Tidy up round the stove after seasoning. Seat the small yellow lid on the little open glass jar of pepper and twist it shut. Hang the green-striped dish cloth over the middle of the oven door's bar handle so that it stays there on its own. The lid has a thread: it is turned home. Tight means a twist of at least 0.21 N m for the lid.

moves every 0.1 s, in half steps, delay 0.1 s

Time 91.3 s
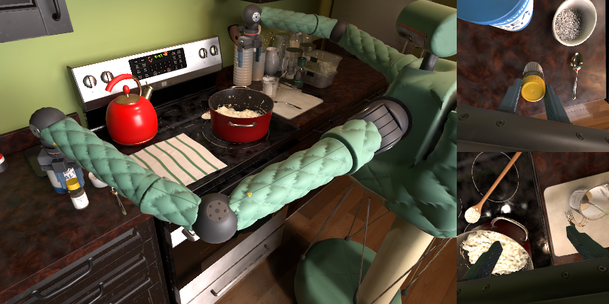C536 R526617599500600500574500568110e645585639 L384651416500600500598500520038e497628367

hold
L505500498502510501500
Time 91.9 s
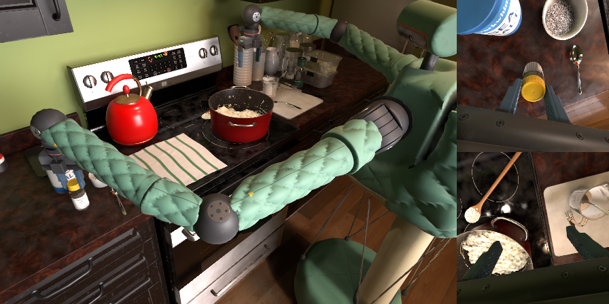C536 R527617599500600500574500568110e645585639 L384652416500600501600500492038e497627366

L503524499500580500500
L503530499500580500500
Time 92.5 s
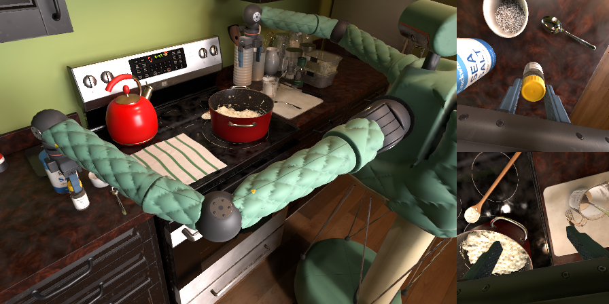C536 R527617599500600500574500568110e644585639 L384652416499600502559502419038e497626366

L502546501496582498500
L504546502496580498500
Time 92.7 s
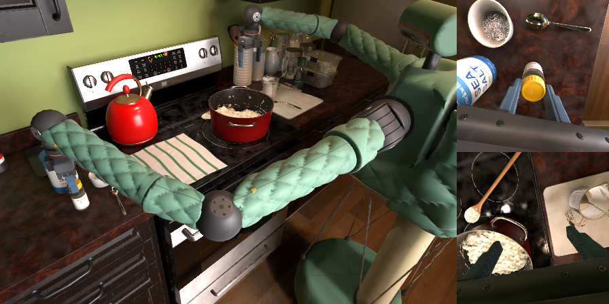C536 R527617599500600500574500568110e643585639 L384652416499600502534502406038e497626366

L504548500496580498500
L503546499496580498500
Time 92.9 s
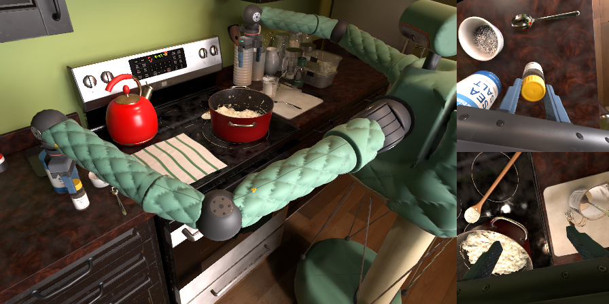C536 R527617599500600500574500568110e643585639 L384652416499600501505501400038e497626366

L503546499497580496500
L503546499496580498500
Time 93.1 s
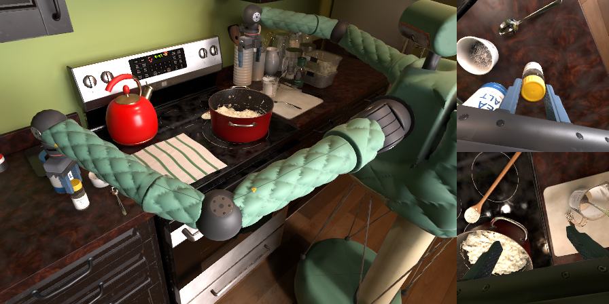C536 R527617599500600500574500568110e643585639 L384652416499600501477501403038e497625366

L503546499496580498500
L504546497496580498500
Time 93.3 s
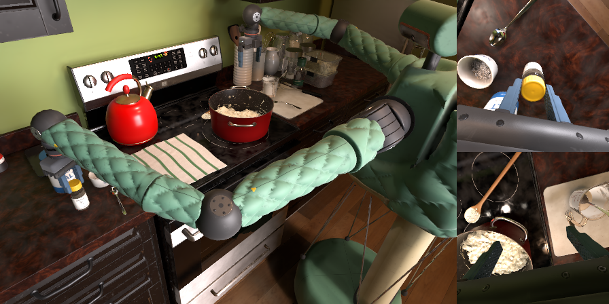C536 R527617599500600500574500568110e643585639 L384652416499600501450501413038e497625366

L505544498496580498500
L504544497496580498500
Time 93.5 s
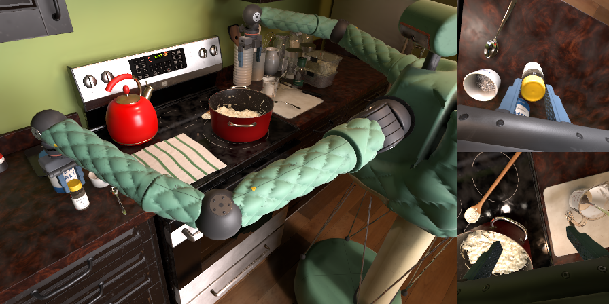C536 R527617599500600500574500568110e643585639 L384652416499600501428500430038e497625365

L504544497496582498500
L503546499496580498500
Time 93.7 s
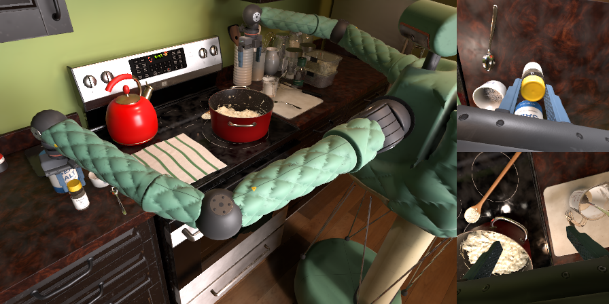C536 R527617599500600500574500568110e643585639 L384652416499600501411500454038e497624365

L503546499496580498500
L503546499496580498500
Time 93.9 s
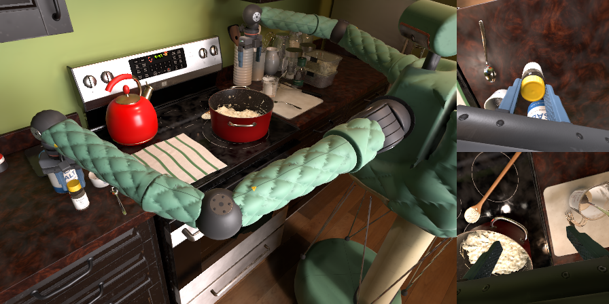C536 R527617599500600500574500568110e643585639 L384652416500600501402500481038e497624365

L504546497496580498500
L504546497496580498500
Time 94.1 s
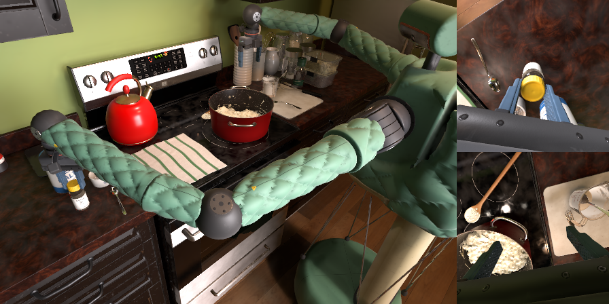C536 R527617599500600500574500568110e643585639 L384652416500600501400499509038e497624365

L504546497496580498500
L503546499496578498500
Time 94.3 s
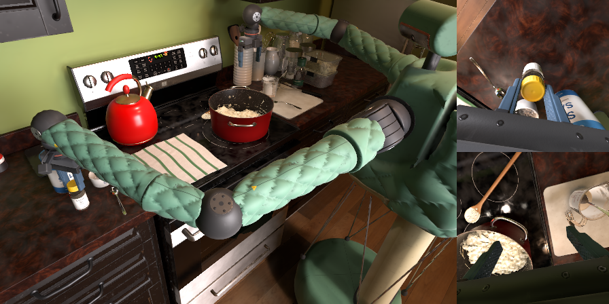C536 R527617599500600500574500568110e643585639 L384652416499600501407499537038e497624365

L503546499496580498500
L501546498496582498500
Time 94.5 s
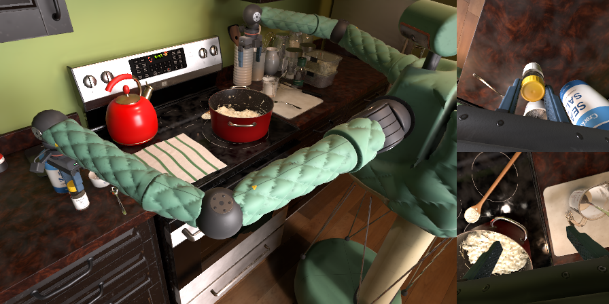C536 R527617599500600500574500568110e643585639 L384652416499600500421499561038e497623365

L502546496499582497500
L503546499498580499500
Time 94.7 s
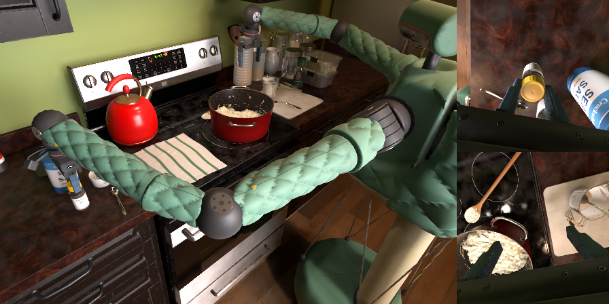C536 R527617599500600500574500568110e643585639 L384652416499600501442499582038e497623365

L503546499496574498500
L501546498497564496500
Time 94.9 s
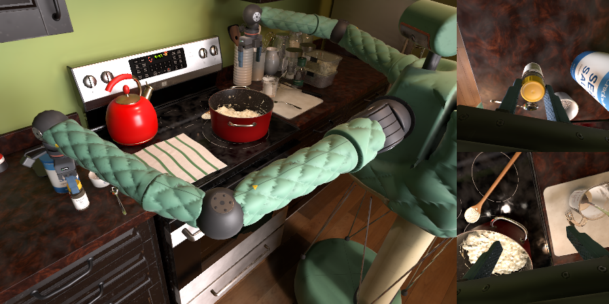C536 R527617599500600500574500568110e643585639 L384652416498600500465499594038e498623364

L501546498497548496500
L503546499496526498500
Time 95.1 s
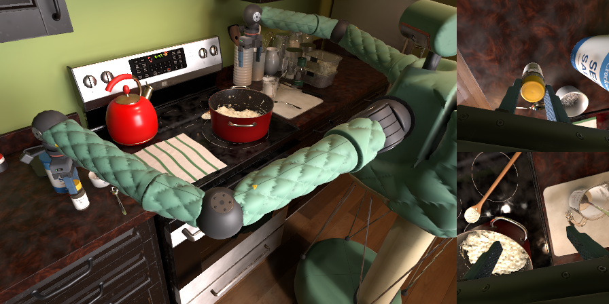C536 R527617599500600500574500568110e643585639 L384652416499600500483499599038e498623364

L503546499499512497500
L500546500499506497500
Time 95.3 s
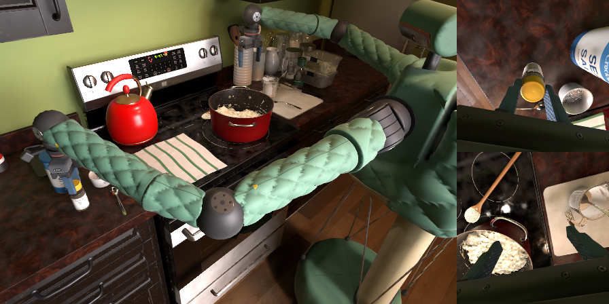C536 R527617599500600500574500568110e643585639 L384653416498600500487499599038e498622364

L500546500
hold
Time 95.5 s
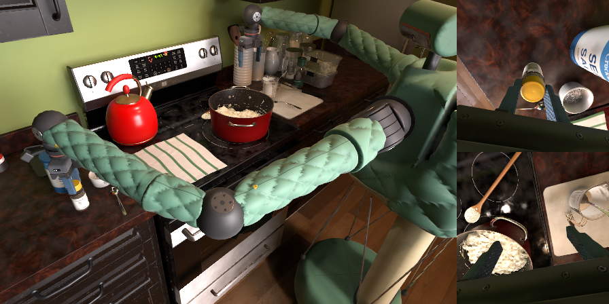C536 R527617599500600500574500568110e643585639 L384653416499600500487499599038e498622364

hold
L503532499
L504508497497502496510
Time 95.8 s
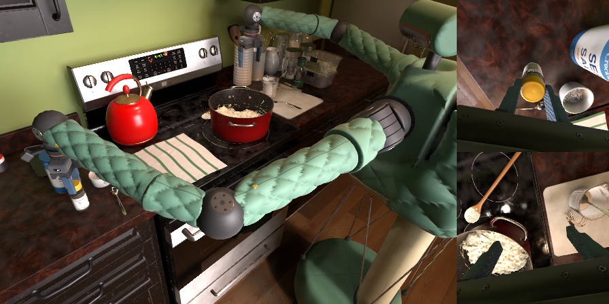C536 R527617599500600500574500568110e643585639 L384653416499600500488499599038e498622364

L504500497499502497509
L505498498
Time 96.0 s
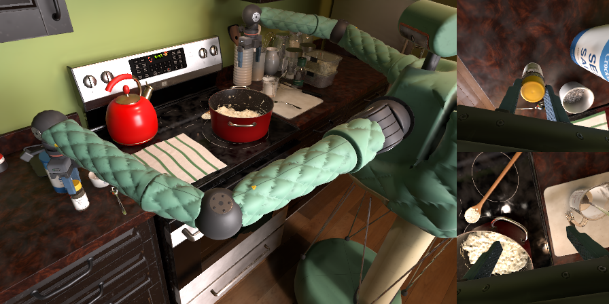C536 R526617599501600500574499568110e643585639 L383653415500600500488500599046e497623365

hold
hold
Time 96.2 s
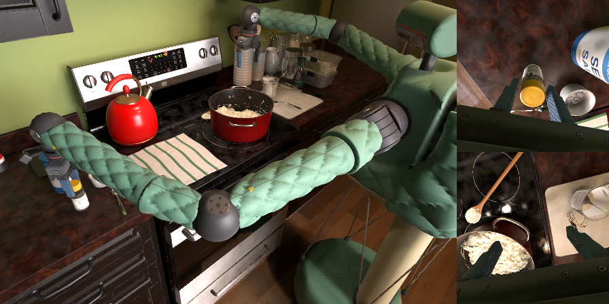C536 R525617598501600500574499568110e644585639 L383654415500600500489500599047e498622363

L512474499500488500500
L507456499498472499500
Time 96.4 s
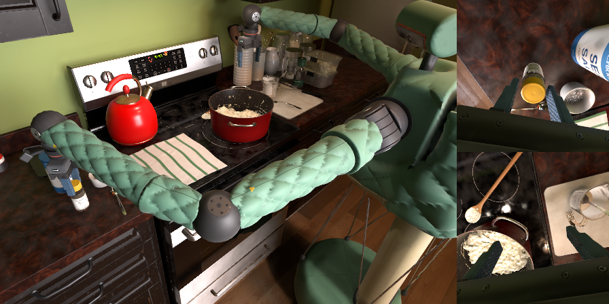C536 R527616599500600500574500568110e645585639 L384651415500600500486500599047e498621363

L503460499499474497500
L503480499499486497500
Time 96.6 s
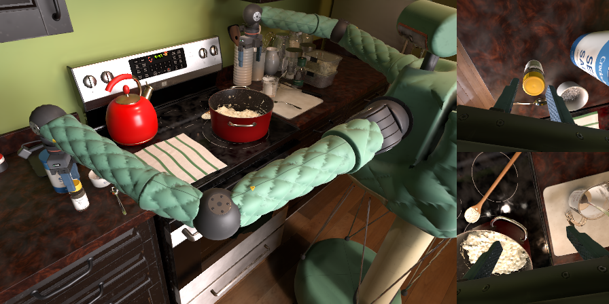C536 R527617599500600500574500568110e645585639 L385646416501600500475501597047e497622365

L504496497500496500500
L505498498499500502467
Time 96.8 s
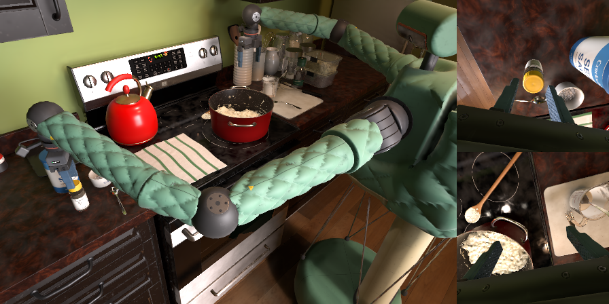C536 R526617599501600500574500568110e644585639 L384647415502600499474501596047e497622366

L505496498
L505496498500500500500
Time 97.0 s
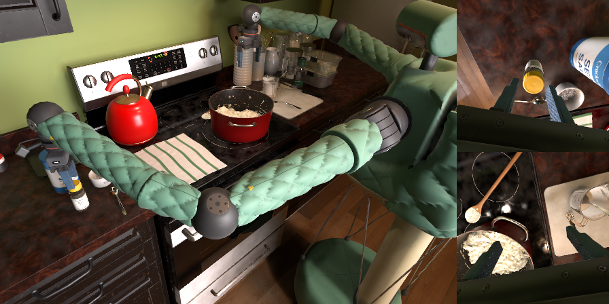C536 R526617599500600500574500568110e645585639 L384646415501600499474501597028e497622365

hold
L503498499
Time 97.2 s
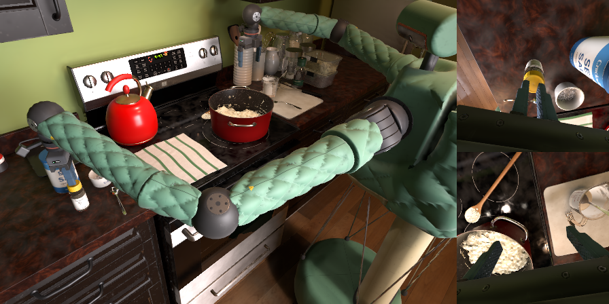C536 R526617599500600500574500568110e645585639 L384646415501600499474501596014e497622366

L503504499
L504510500
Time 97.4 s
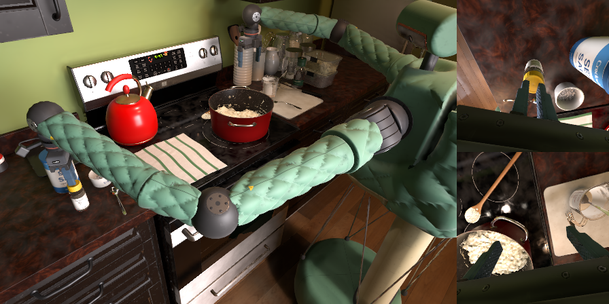C536 R526617599500600500574500568110e645585639 L384647415501600499474501596014e497622366

L504518500
L503522499
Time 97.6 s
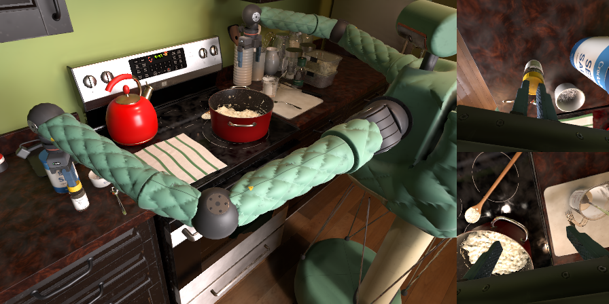C536 R526617599500600500574500568110e645585639 L384648415501600499474501596014e497622365

L503526499
hold
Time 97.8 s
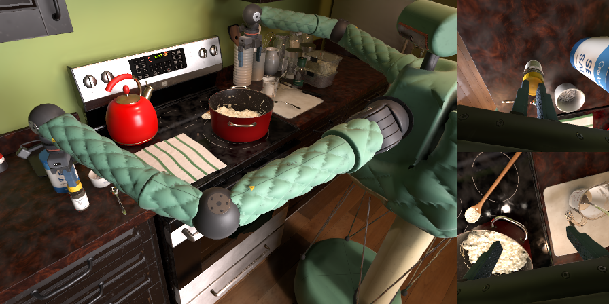C536 R527617599500600500574500568110e644585639 L384648415500600500474500596014e497622365

hold
hold
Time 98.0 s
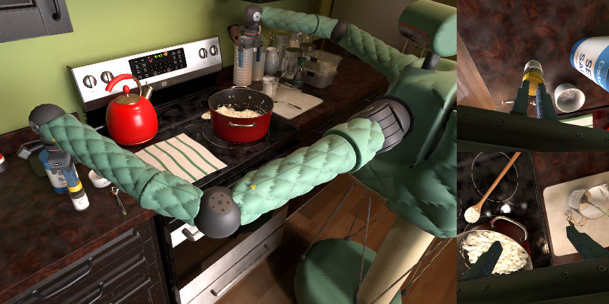C536 R527617599500600500574500568110e644585639 L384648415500600500474500596014e497622365

L502526501
hold
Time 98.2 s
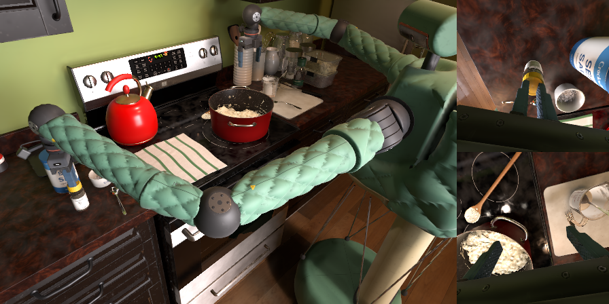C536 R526617599500600500574500568110e644585639 L384648415501600500474500596014e497622366

L502532501498504499500
L502546501498512499500
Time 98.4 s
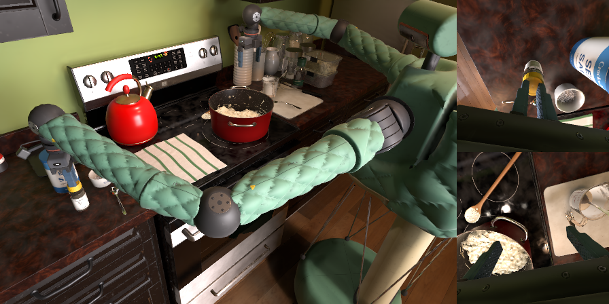C536 R527617599500600500574500568110e644585639 L384648415500600500474500597014e497622366

L501550503498520499500
L499550502499530497500
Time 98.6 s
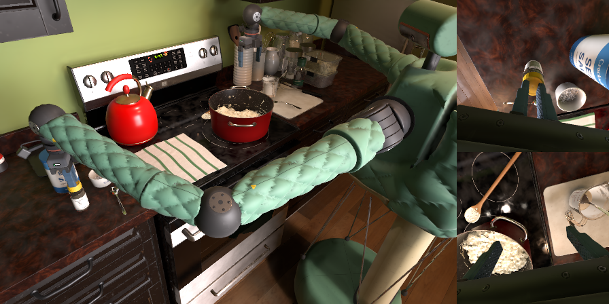C536 R527617599500600500574500568110e643585639 L384648415500600500480500598014e497622366

L499552502499536497500
L499552502497536496500
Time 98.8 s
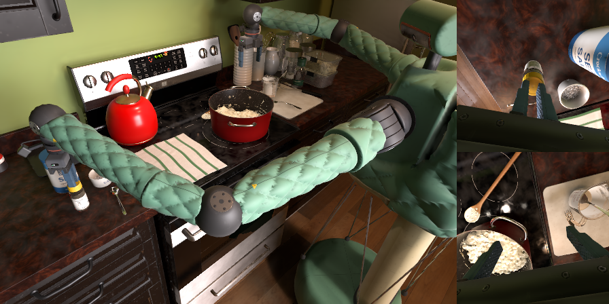C536 R527617599500600500574500568110e643585639 L384648415500600500492500600014e497623366

L499550502497534496500
L499550502499528497500
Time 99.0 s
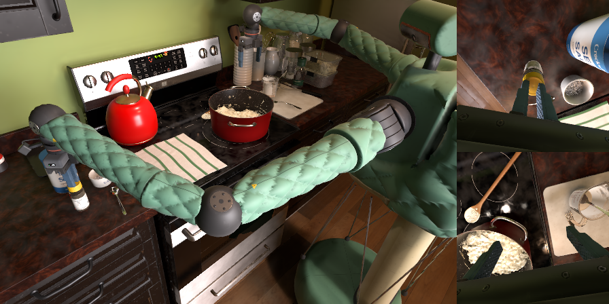C536 R527617599500600500574500568110e643585639 L384648415500600500503500600014e496623366

L499550502498522499500
L501550503498516499500
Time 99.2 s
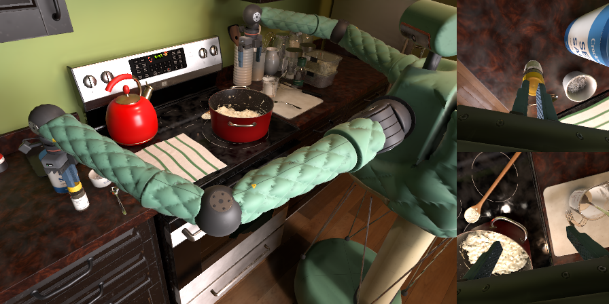C536 R527617599500600500574500568110e643585639 L384648415500600500510500599014e497623366

hold
L499550502499506497500
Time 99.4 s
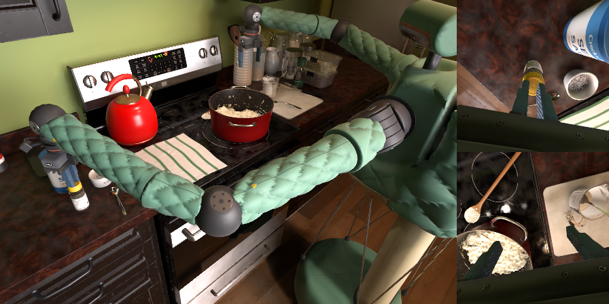C536 R527617599500600500574500568110e643585639 L384648415500600500513500599014e497622366

hold
hold
